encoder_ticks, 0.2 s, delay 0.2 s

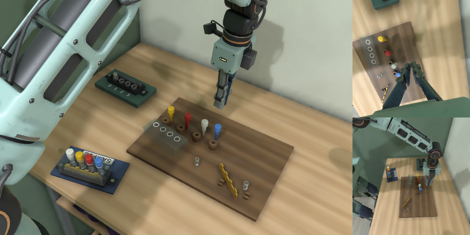R joints 12 48 6 77 -1 55 -94, 623 -68 100, 0 6 -100, 100 -6 0, 9. Torso joints 385. Base. Camera -22 -306 676, 63 36 -69, 52 -85 3
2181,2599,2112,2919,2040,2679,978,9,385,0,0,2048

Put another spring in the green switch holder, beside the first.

2101,2583,2133,2953,2051,2658,1067,0,385,0,0,2048
